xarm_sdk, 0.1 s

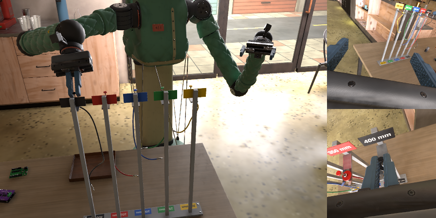R 974 -536 481, 79 -7 -61, -16 -98 -10, 9. L 766 204 449, 75 -66 -8, -66 -75 0, 110. Camera 1743 -508 815, -84 26 -48, 30 95 -1
right.set_servo_cartesian([974.1, -536.2, 481.0, -170.3, -51.9, -17.0])
right.set_gripper_position(67)
left.set_servo_cartesian([766.1, 203.7, 448.5, -177.9, -85.7, -43.7])
left.set_gripper_position(850)

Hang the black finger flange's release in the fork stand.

right.set_servo_cartesian([969.1, -542.1, 486.7, -152.7, -55.6, -31.3])
right.set_gripper_position(0)
left.set_servo_cartesian([765.6, 203.7, 448.9, -178.8, -85.7, -42.8])
